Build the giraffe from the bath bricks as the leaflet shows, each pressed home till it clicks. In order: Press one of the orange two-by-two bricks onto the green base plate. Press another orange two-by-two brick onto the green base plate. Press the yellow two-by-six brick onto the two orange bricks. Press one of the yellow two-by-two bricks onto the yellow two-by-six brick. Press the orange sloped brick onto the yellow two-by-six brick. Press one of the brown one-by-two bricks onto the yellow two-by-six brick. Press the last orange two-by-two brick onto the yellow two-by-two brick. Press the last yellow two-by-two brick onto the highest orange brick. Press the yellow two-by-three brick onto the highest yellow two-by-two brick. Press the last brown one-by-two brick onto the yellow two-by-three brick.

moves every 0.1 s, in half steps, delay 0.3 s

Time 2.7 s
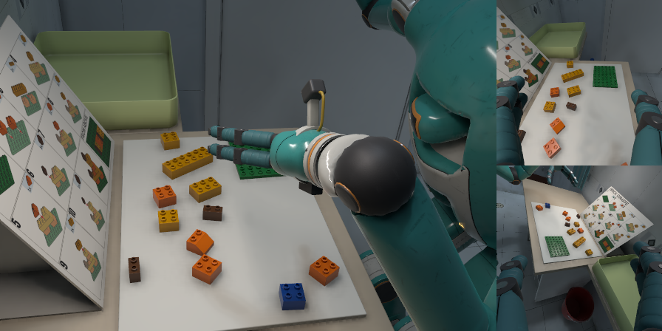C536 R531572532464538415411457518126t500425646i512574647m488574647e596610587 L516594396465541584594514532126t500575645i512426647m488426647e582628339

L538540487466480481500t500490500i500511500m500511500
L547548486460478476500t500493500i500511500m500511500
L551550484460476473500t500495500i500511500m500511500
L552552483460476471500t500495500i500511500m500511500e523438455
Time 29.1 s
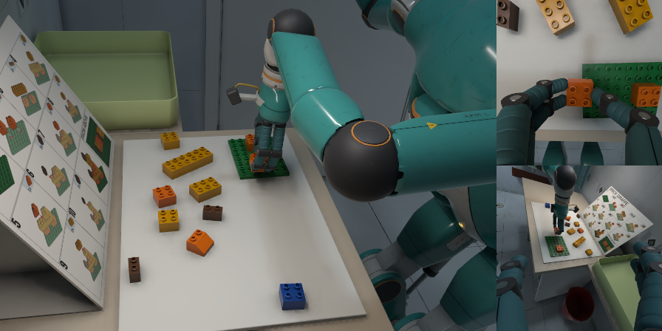C536 R531572532464538415411457518126t500425646i512574647m488574647e596610587 L518634449487599496483502598026t500522645i512479646m488479647e541586379

L502506507
L500504500
hold
hold
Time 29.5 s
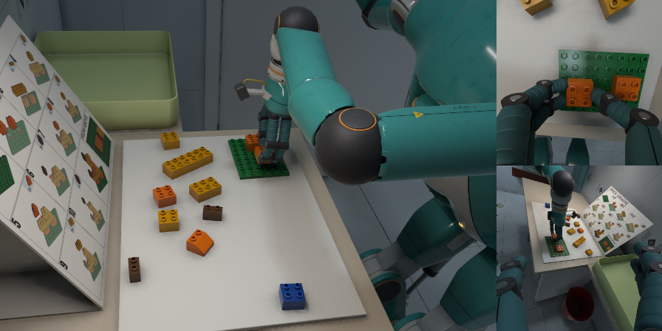C536 R531572532464538415411457518126t500425646i512574647m488574647e596610587 L519636454487599496479501598026t500522645i512479646m488479647e540586384

hold
hold
L494504498501500498500
L490510497502500497500
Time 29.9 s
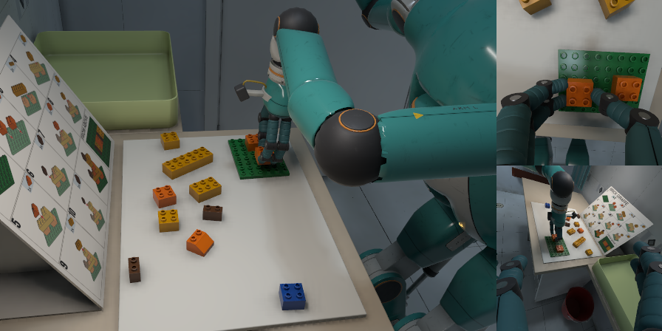C536 R531572532464538415411457518126t500425646i512574647m488574647e596610587 L519636454487599496479501598026t500522645i512479646m488479647e540587384

L494510498
L498508499
L500508500
L500508500
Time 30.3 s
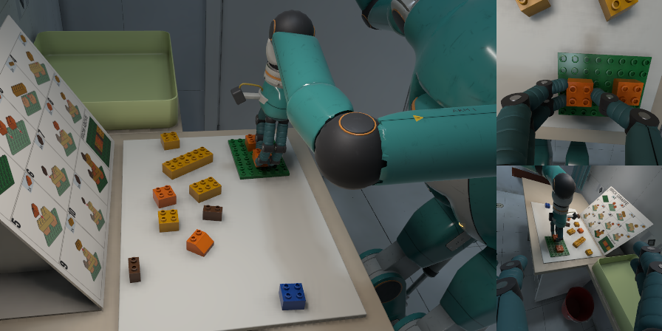C536 R531572532464538415411457518126t500425646i512574647m488574647e596610587 L518638454488599497479500598026t500522645i512479646m488479647e541588383

L500512500
L500516500
L502520501
L502524501
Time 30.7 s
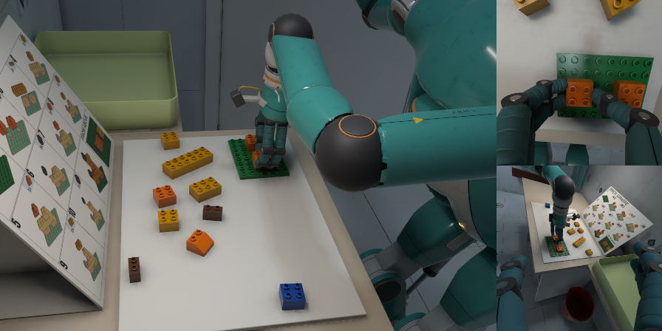C536 R531572532464538415412457518126t500425646i512574647m488574647e596610587 L518639454488599497479500598025t500522645i512479646m488479647e541588383

hold
hold
Lt500477491i500519494m500519494
hold
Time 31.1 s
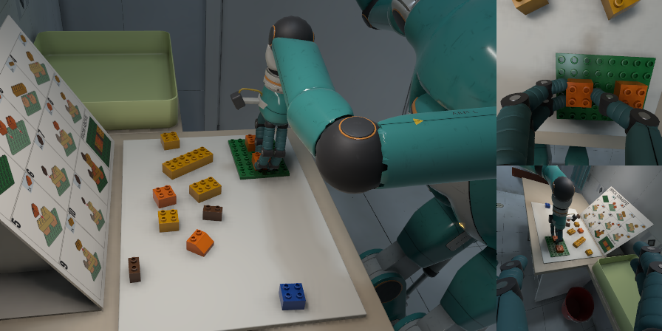C536 R531572532464538415412457518126t500425646i512574647m488574647e596610587 L518640454487599497479500598025t500522645i512479646m488479646e541589383

L500518500t500482493i500515495m500515495
L500508500t500494498i500505499m500505499
L500500500t500501500i500499500m500499500
L500500500t500502500i500498500m500498500
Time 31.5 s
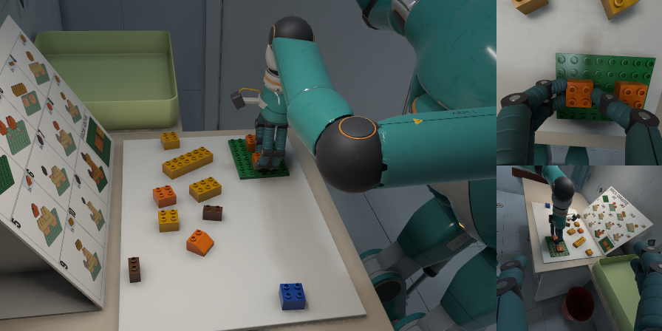C536 R531572532464538415412457518126t500425646i512574647m488574647e596610587 L518640454487599497479500598025t500522645i512479646m488479646e541589383

L500500500t500503500i500497500m500497500
Lt500504500i500496500m500496500
Li500497500
L500498500t500503500i500496500m500496500
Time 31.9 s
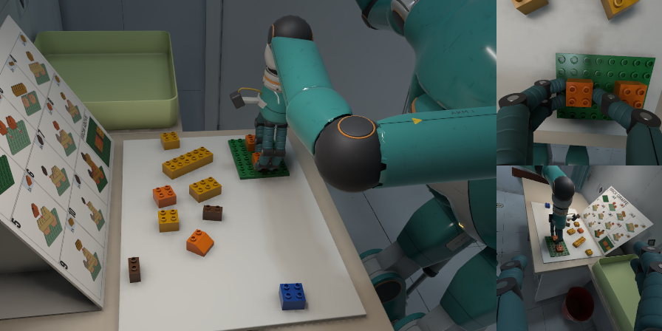C536 R531572532464538415411457518126t500425646i512574647m488574647e596610587 L518639454488599497479500598031t500524645i512476646m488477646e541589383

L500484500500498500500t500503500m500496500
L494470501500496500500
L473466499499488504500
L450470499498478509500i500499500
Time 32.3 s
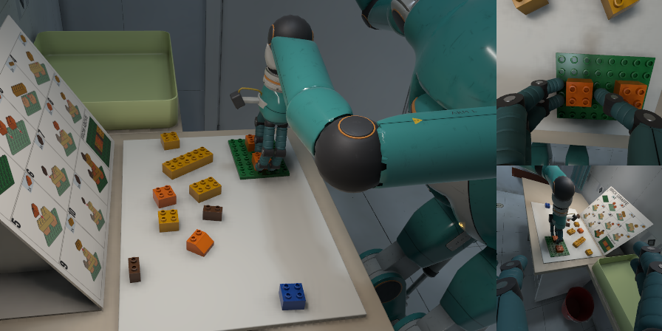C536 R531572532464538415411457518126t500425646i512574647m488574647e596610587 L518638454488599497479500598039t500528645i512472647m488472646e541588383

L432480499497470510500
L422490499496462512500
L417498498494460513500t500501500
L419500499493462515500
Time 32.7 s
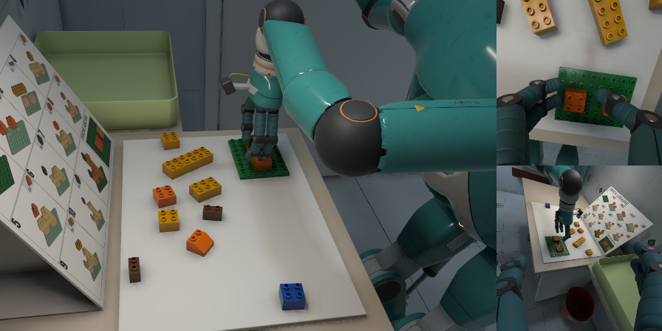C536 R531572532464538415412457518126t500425646i512574647m488574647e596610587 L508632453484598493464500593041t500530645i512471647m488471646e540583387

L427506498493468512500
L439508500495476509500
L454510500498484506500
L470508499498492503500
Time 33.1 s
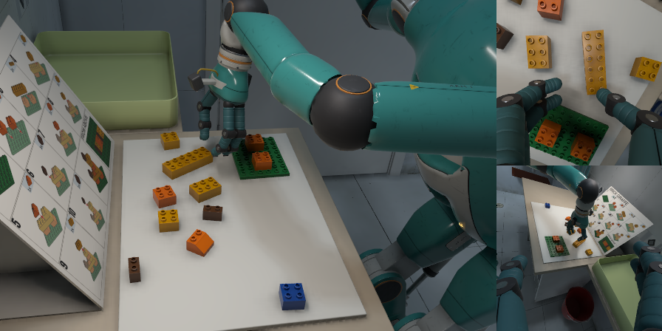C536 R531572532464538415411457518126t500425646i512574647m488574647e596610587 L491632452479596483440501580042t500530645i512471647m488471646e539580397

L484506500499496502500
hold
hold
hold
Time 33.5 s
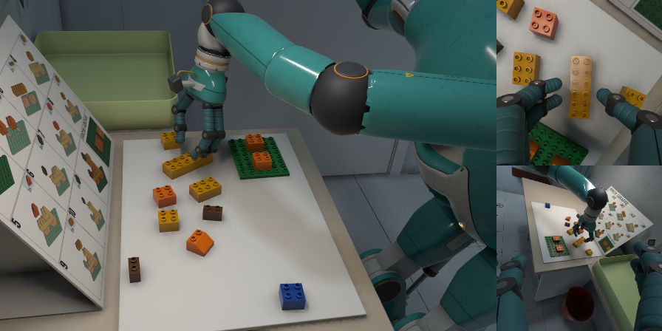C536 R531572532464538415411457518126t500425646i512574647m488574647e596610587 L484634452478595480433501574042t500530645i512471647m488471646e540580404

hold
L500518497t500499500i500501500m500501500
L500534497t500495499i500505499m500504499
L500538497t500499500i500501500m500501500
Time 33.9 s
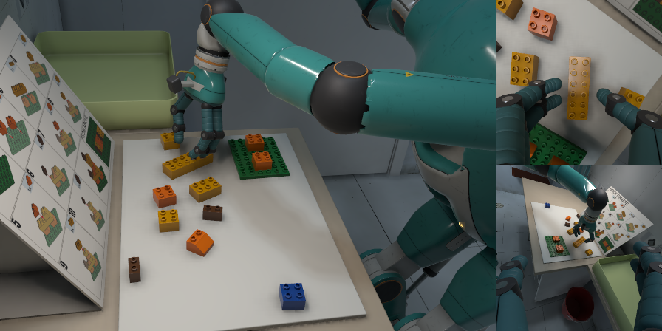C536 R531572532464538415411457518126t500425646i512574647m488574647e596610587 L484634452478595480433500574042t500530645i512471647m488471646e540580403

L500530500t500494499i500505499m500505499
L500518500t500500501i500501500m500500501
Lt500495500i500504500m500503500
Lt500502501i500498501m500499501
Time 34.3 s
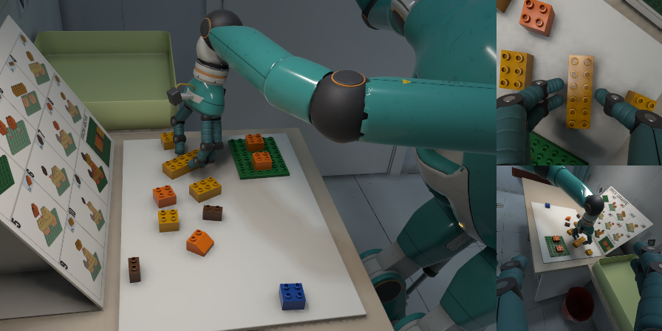C536 R531572532464538415411457518126t500425646i512574647m488574647e596610587 L484641452478595480433500574037t500528645i512474646m488473646e540584403

Lm500498501
hold
Lt500496500i500504500m500503500
Li500505500m500504500
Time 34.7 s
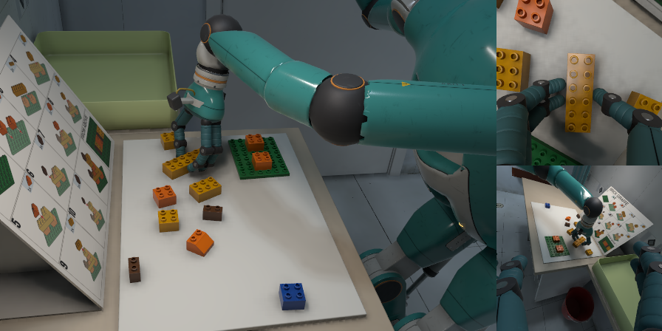C536 R531572532464538415412457518126t500425646i512574647m488574647e596610587 L484641452478595480433500574035t500526645i512474647m488474646e540584403

Lt500495500i500505500m500505500
Lt500495500i500505500m500505500
Lt500501500i500501500m500505500
Lt500499500i500502500m500501500
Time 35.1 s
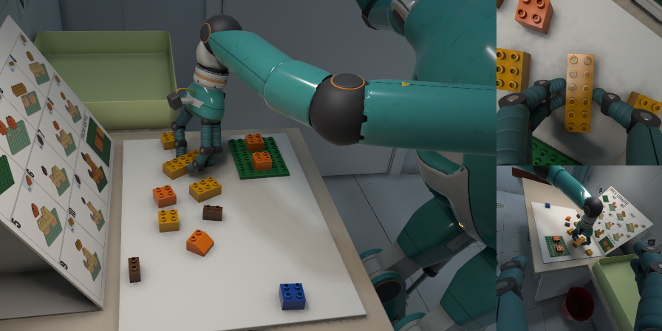C536 R531572532464538415411457518126t500425646i512574647m488574647e596610587 L484641452478595480433500574030t500524645i512477647m488476646e540584403

Lt500490497i500508497m500507498
Lt500480493i500515495m500513496
L499500502500502500500t500475490i500519493m500518494
L502488501500510500500t500478490
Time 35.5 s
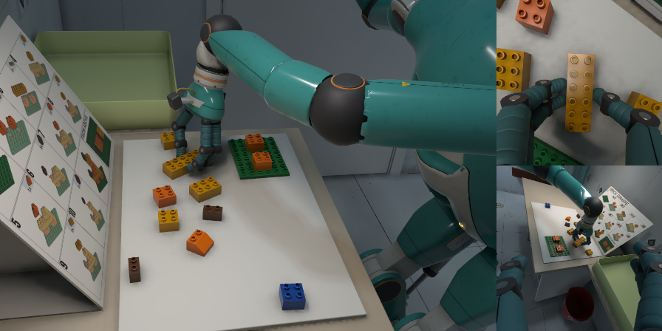C536 R531572532464538415411457518126t500425646i512574647m488574647e596610587 L484641452478595480433500574028t500523646i512478647m488478647e540584403

L507476501499518502500
L519470502500534500500t500479491m500517494
L530472504500550500500t500480492i500518494
L533476503500560500500
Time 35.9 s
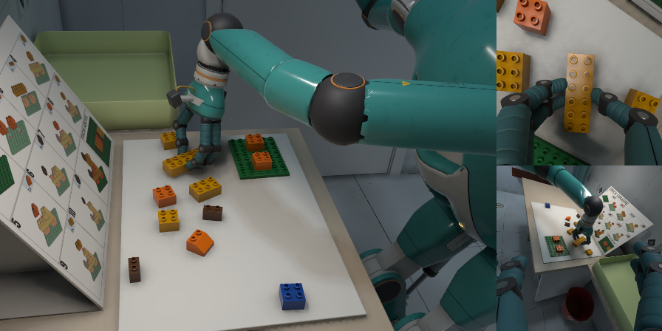C536 R531572532464538415411457518126t500425646i512574647m488574647e596610587 L484639452476595481439500579025t500521645i512478647m488478647e540583401

L536480503500566500500
L536484506500566500500
L535488505498566499500
L535488505498568499500
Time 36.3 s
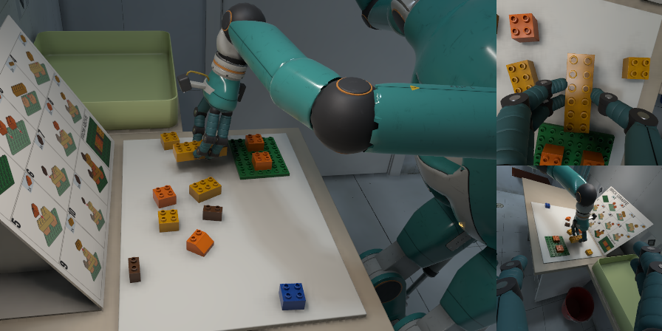C536 R531572532464538415411457518126t500425646i512574647m488574647e596610587 L491633453470595493477500597026t500521645i512478647m488478647e539580390

L533488503500568500500
L532492505501568498500
L533492506500568500500
L533494506500568500500
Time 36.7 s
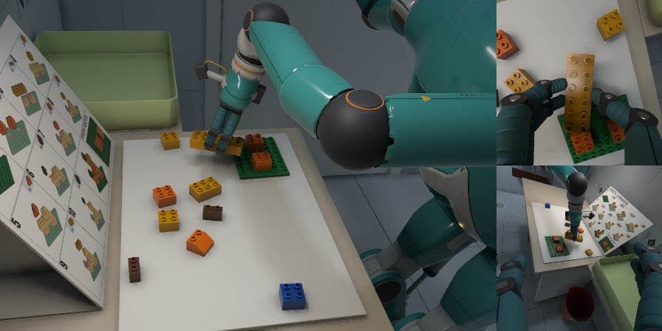C536 R531572532464538415411457518126t500425646i512574647m488574647e596610587 L499631455470595508527501596026t500521645i512478647m488478647e541579380

L536494506498568499500
L536496506500568500500
L538498510500566500500
L537502509500560500500
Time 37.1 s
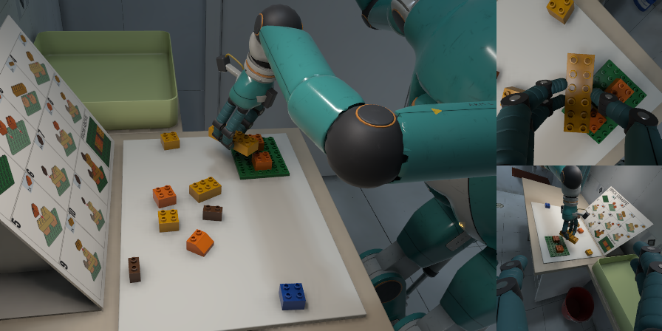C536 R531572532464538415411457518126t500425646i512574647m488574647e596610587 L506629456477595521571501570026t500521645i512478647m488478647e542580373

L534506509500552500500
L525512510500538500500
L517516508500524500500
L508512503
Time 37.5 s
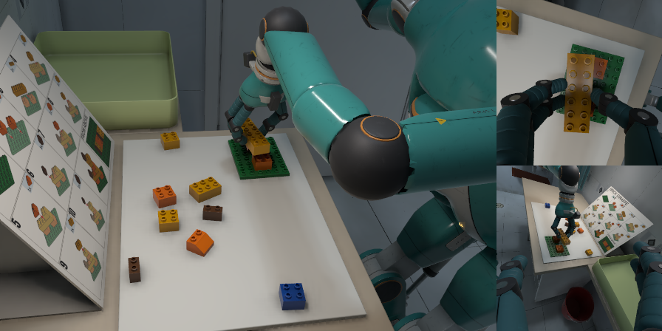C536 R531572532464538415411457518126t500425646i512574647m488574647e596610587 L514629459489595529595501532026t500521645i512478647m488478647e543582371

L502506501500502500500
L499504502
hold
hold
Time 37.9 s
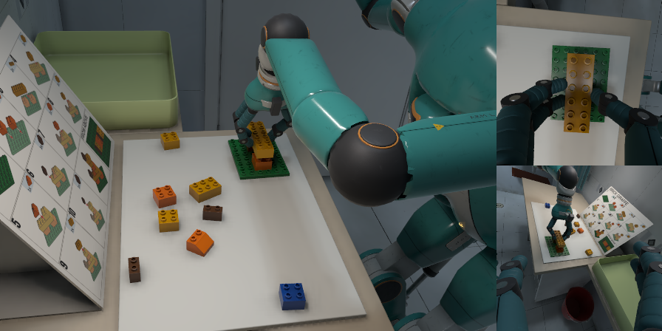C536 R531572532464538415411457518126t500425646i512574647m488574647e596610587 L517632460492595530598502522026t500521645i512478647m488478647e543584371

hold
hold
L499504504
L499508507497498500500
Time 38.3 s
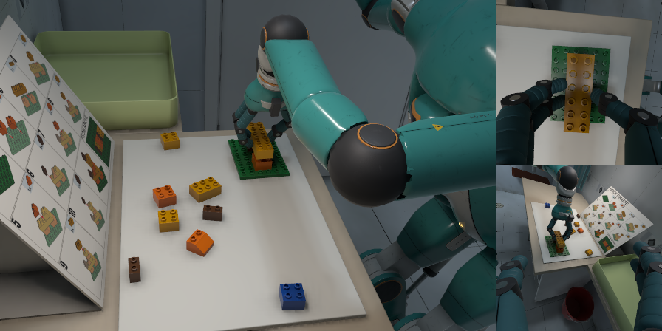C536 R531572532464538415411457518126t500425646i512574647m488574647e596610587 L517632460492595530598502522026t500521645i512478647m488478647e543584371

L499508507
L500506503
L502508501
L500510500
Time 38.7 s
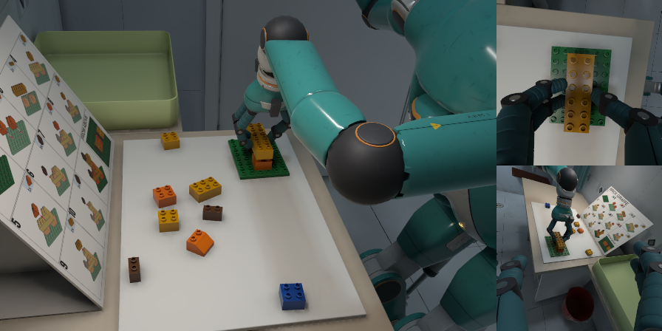C536 R531572532464538415411457518126t500425646i512574647m488574647e596610587 L516633461491595529597502523026t500521645i512478647m488478647e542584373

L500514500
L501522498
L501530498
L501534498
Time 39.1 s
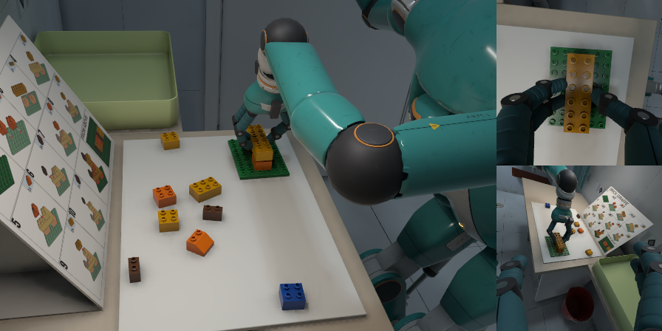C536 R531572532464538415412457518126t500425646i512574647m488574647e596610587 L516634461491595529597502523025t500521645i512478647m488478646e542585373

L501530498
Lt500478491i500519494
Lt500477490i500520493m500518494
Lm500519494
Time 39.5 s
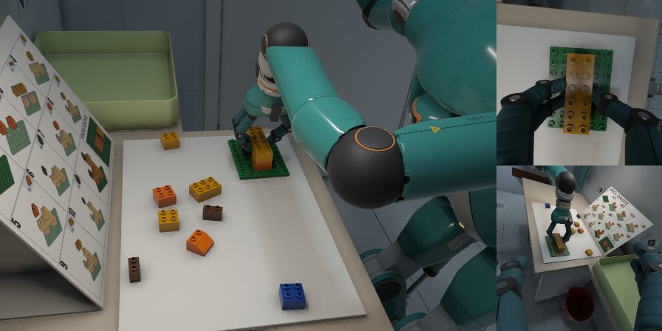C536 R532572532464538415412457518126t500425646i512574647m488574647e596610587 L517636461490595530597503523025t500521645i512478646m488478646e543586372

L501526498t500482493i500516495m500514496
L501512498t500494498i500506499m500505499
L500500500t500501500i500499500m500499500
L500498500t500502500i500498500m500498500
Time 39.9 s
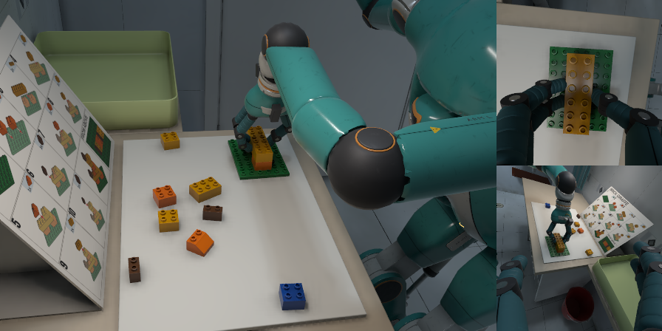C536 R532572532464538415412457518126t500425646i512574647m488574647e596610587 L517636461490595530597503523025t500521644i512478646m488478646e543586372

Lt500503500i500497500m500497500
Lt500503500i500496500m500497500
Lt500503500i500497500m500497500
L500496500t500504500i500496500m500497500
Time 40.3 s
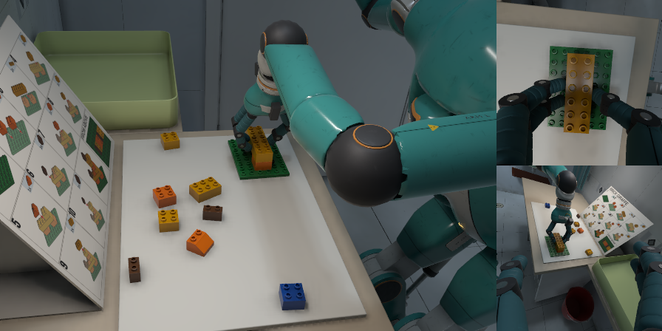C536 R531572532464538415411457518126t500425646i512574647m488574647e596610587 L517635461491595529597502523031t500524645i512476647m488475646e542585373

L500480500t500504501
L494462501m500498500
L467458507501498498500t500502501
L433464513501494498500
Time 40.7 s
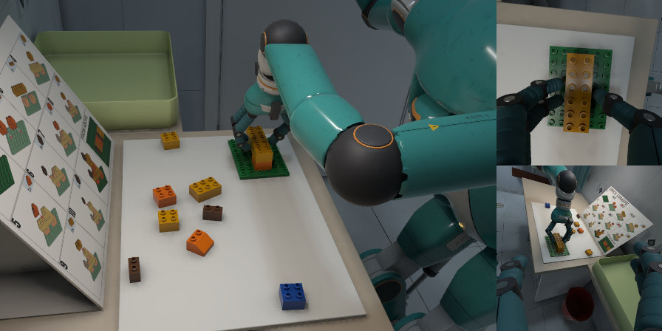C536 R531572532464538415411457518126t500425646i512574647m488574647e596610587 L517633461491595529597502523039t500528645i512472647m488472646e542584373

L408480519501492498500t500501500
L396496522500490500500
L393506522500488500500
L396512522500488500500
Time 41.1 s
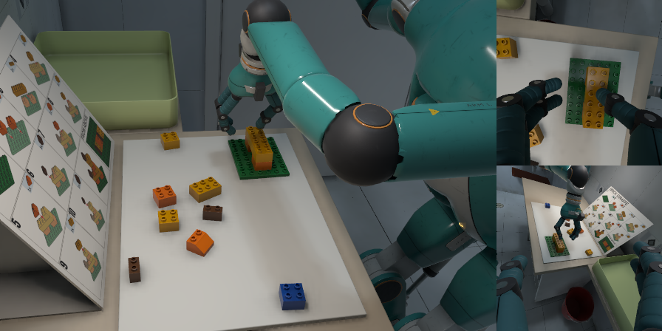C536 R531572532464538415412457518126t500425646i512574647m488574647e596610587 L504626463492595529597500526041t500530646i512471647m488471646e541580380

L405520520502492501500
L421524516502494501500
L443526511502494501500
L464528507
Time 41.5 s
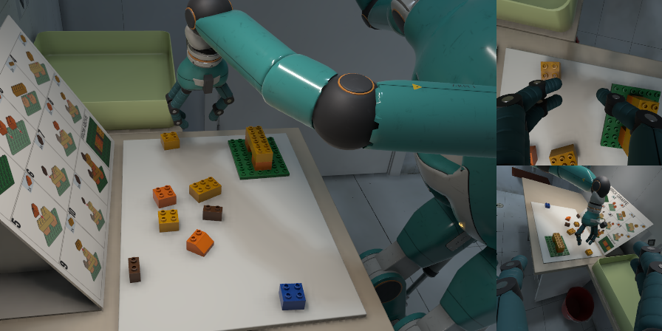C536 R531572532464538415411457518126t500425646i512574647m488574647e596610587 L482629468491595529594499533042t500530646i512471647m488471646e539579398

L482520504
hold
L497500500
hold
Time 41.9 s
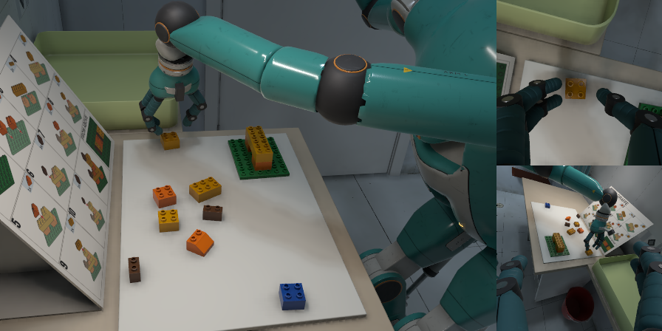C536 R531572532464538415411457518126t500425646i512574647m488574647e596610587 L473634469490595530593499536042t500530646i512471647m488471646e541580411

hold
hold
hold
L500518497497500500500t500499500i500501500
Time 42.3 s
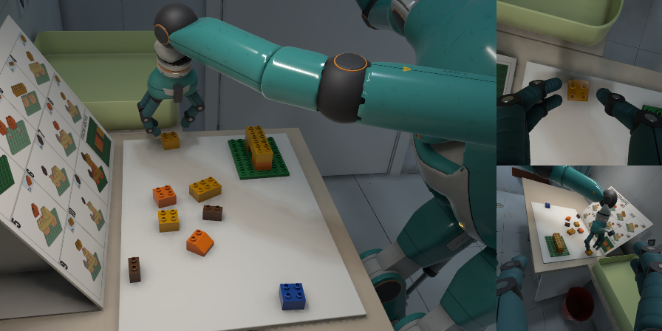C536 R531572532464538415411457518126t500425646i512574647m488574647e596610587 L473634469489595529593499536042t500530646i512471647m488471646e541580411

L500534497t500495499i500504499m500503500
L498538499t500498499i500502499m500501500
L498530499t500495499i500504499m500504500
L500518500t500501501i500500501m500500501
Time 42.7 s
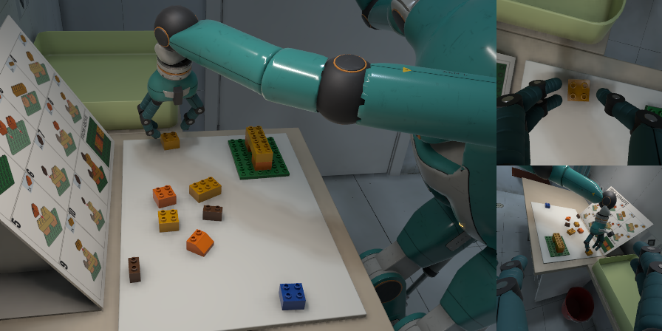C536 R531572532464538415411457518126t500425646i512574647m488574647e596610587 L473637469489595528593500535040t500529645i512472647m488471646e541582411

L502506501i500499501
hold
Lt500501500
Lt500495500i500504500m500505500
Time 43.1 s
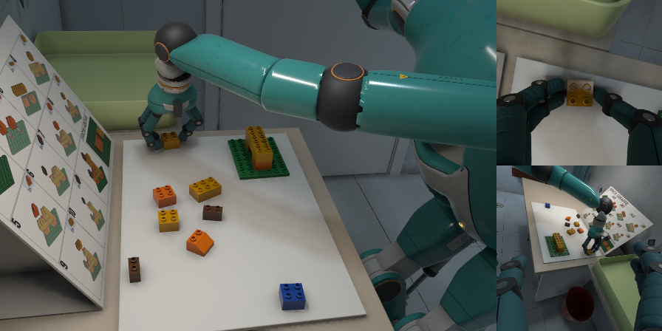C536 R531572532464538415412457518126t500425646i512574647m488574647e596610587 L473641469489595528593500536037t500527645i512473647m488473647e542584412

Li500505500m500506500
Lt500494500i500505500
Lt500494500i500505500m500506500
Lt500499500i500501500m500506500
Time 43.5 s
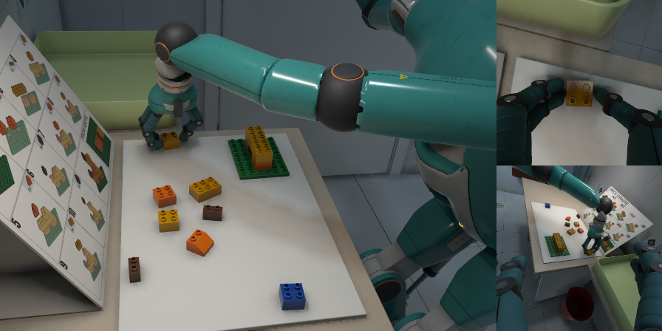C536 R531572532464538415411457518126t500425646i512574647m488574647e596610587 L472641469489595528593500536032t500525646i512476647m488475647e542584412

Lt500495499i500504499m500505499
Lt500486495i500511497m500511496
Lt500478491i500517494m500517494
L502498501m500516494
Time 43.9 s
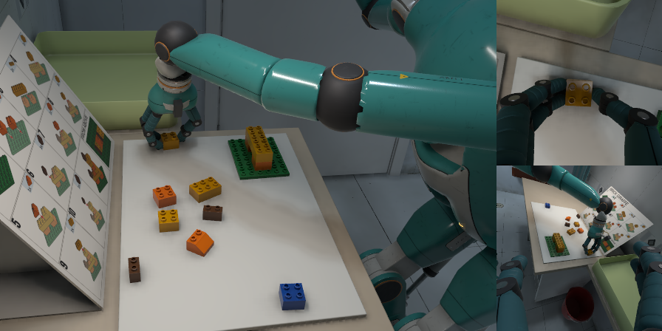C536 R531572532464538415411457518126t500425646i512574647m488574647e596610587 L472641468489595528593500536029t500523646i512477647m488477648e542584412

L507484501t500482493i500514495m500514495
L514468498t500486495i500511496m500511496
L535460495500504500500i500511497
L558458495500506500500
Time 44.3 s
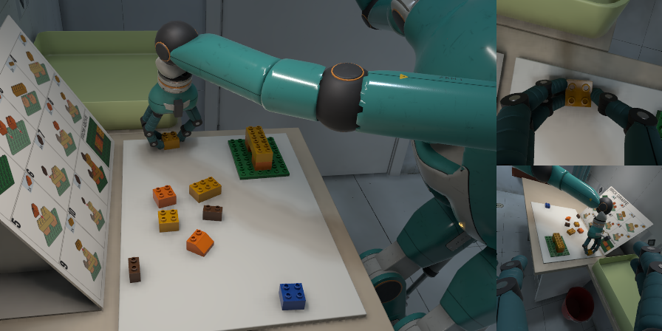C536 R531572532464538415411457518126t500425646i512574647m488574647e596610587 L473640469489595528594500535026t500521645i512478647m488478647e541584411

L580460492499508502500t500485494i500513496m500513496
L593462492499510502500t500483493i500515495m500515495
L600468493500512500500t500481493i500516495m500516495
L601472495500512500500t500480492i500517495m500517495
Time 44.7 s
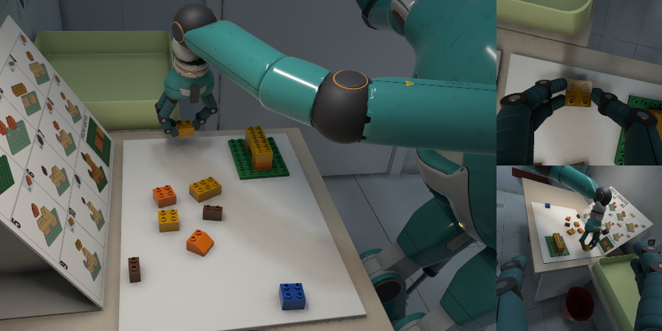C536 R531572532464538415411457518126t500425646i512574647m488574647e596610587 L485631468489595528595501532026t500521645i512478647m488478647e539581395

L592482496500510500500
L581490498501508498500
L558504500i500517494
L536514503498504499500t500482493i500515495m500515495
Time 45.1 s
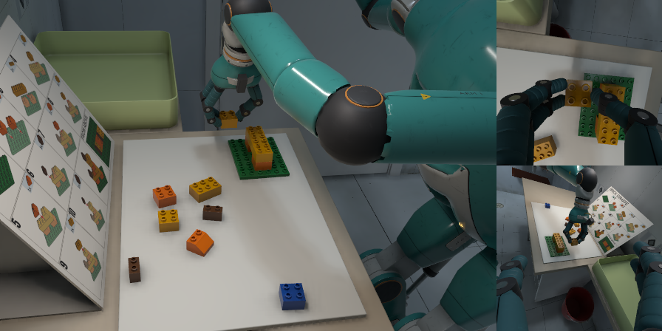C536 R531572532464538415411457518126t500425646i512574647m488574647e596610587 L506625467490595529597503524026t500521645i512478647m488478647e540579382

L518514504498502499500t500485495i500513496m500513496
L505506504t500487495i500512496m500511496
L499504502
hold
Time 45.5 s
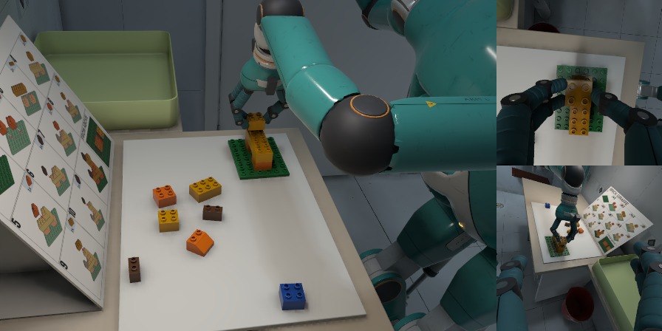C536 R531572532464538415411457518126t500425646i512574647m488574647e596610587 L515627467491595529598502522026t500521645i512478647m488478647e541580380

hold
Lt500485495m500511497
hold
hold
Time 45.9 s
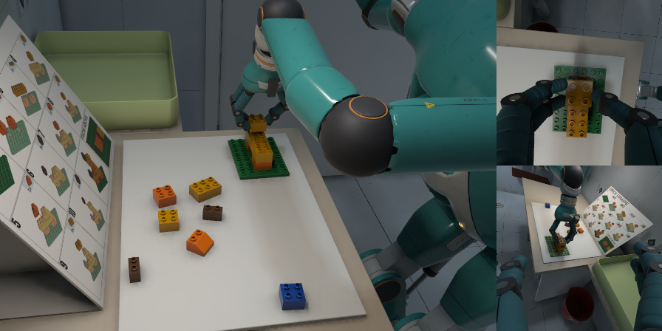C536 R531572532464538415411457518126t500425646i512574647m488574647e596610587 L515628468491595529598502522026t500522645i512478647m488478646e541580380

L500504503503500500500
L498506506504500498500
L499508504504500498500
L500508503
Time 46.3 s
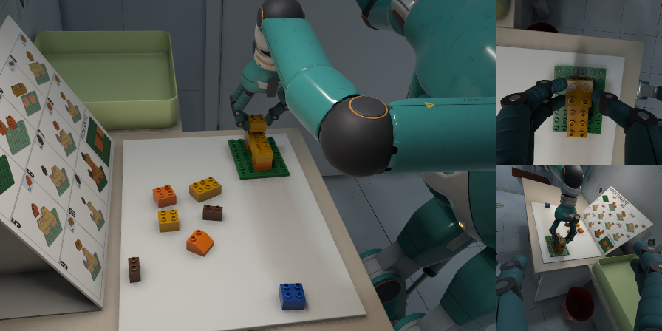C536 R531572532464538415411457518126t500425646i512574647m488574647e596610587 L515628468492595530598502522026t500522645i512478647m488478647e541580380

L500508500
L500508500
L500512500
L501516498t500483494i500514496m500513496
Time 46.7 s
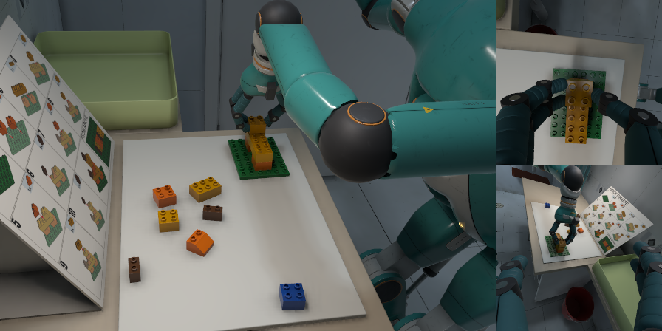C536 R531572532464538415411457518126t500425646i512574647m488574647e596610587 L515629469492595531598501522026t500522645i512478647m488478647e541582379

L501520498t500481493i500515495m500515496
L501520498t500479492i500517495m500516495
L500520497i500517494
Lt500479492
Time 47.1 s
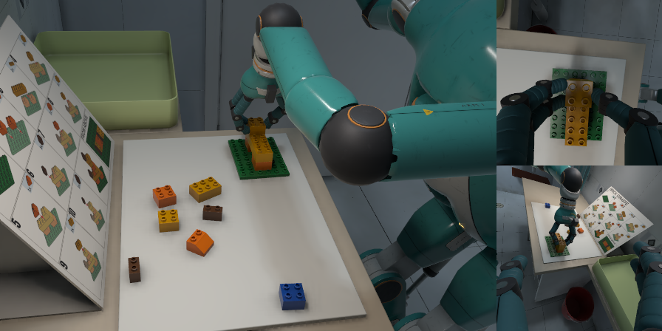C536 R531572532464538415412457518126t500425646i512574647m488574647e596610587 L515630469492594532598501522026t500521645i512478646m488478646e541583379

Lm500517495
hold
L500516497t500483494i500513496m500513496
L500508500t500494498i500504499m500505499
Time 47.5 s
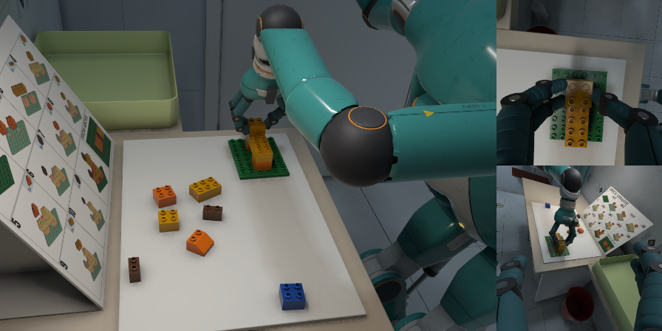C536 R531572532464538415412457518126t500425646i512574647m488574647e596610587 L515631469492594532598501522025t500521645i512479646m488478646e541583379

L500500500t500501500i500499500m500499500
L500498500t500502500i500498500m500498500
Lt500503500i500497500m500497500
Lt500504500i500496500m500496500
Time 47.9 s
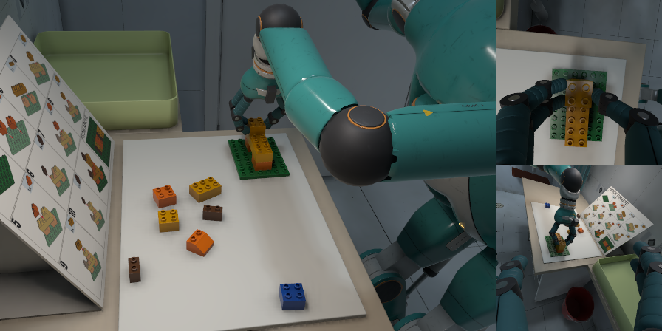C536 R531572532464538415411457518126t500425646i512574647m488574647e596610587 L515630469492595532598501522028t500522645i512478646m488478646e541583379

Lt500505500i500496500m500496500
hold
L500498500t500504500i500497500m500497500
L500482497t500502500
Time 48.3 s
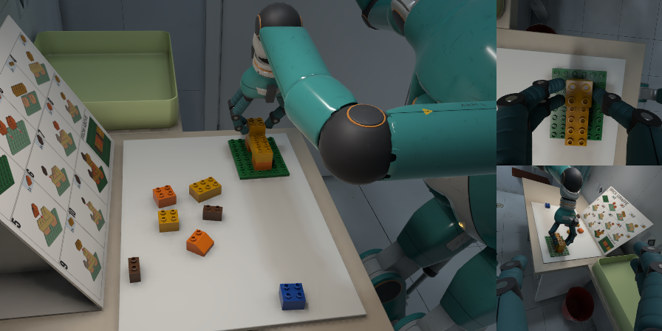C536 R531572532464538415412457518126t500425646i512574647m488574647e596610587 L515630469492595531598501522036t500527645i512474647m488474647e541582379

L496466492500496500500
L489462469500488500500
L483470441500482500500
L475482419498474499500
